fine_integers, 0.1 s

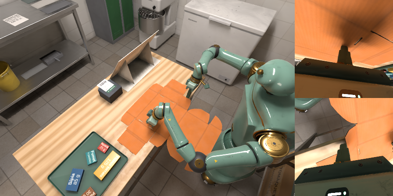R 495 -81 48, 12 32 -94, 33 88 34, 0. L 702 159 18, 42 -6 -91, 15 99 1, 0. Base. Camera 575 612 911, 17 -56 -81, -96 -28 0
49527,-8060,4754,5423,29909,5186,0,70212,15908,1801,2066,26953,-366,0,0,0,0

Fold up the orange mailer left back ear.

50446,-6071,5669,5348,29504,6511,0,70161,15791,1230,2080,27067,-425,4,2,-3,0
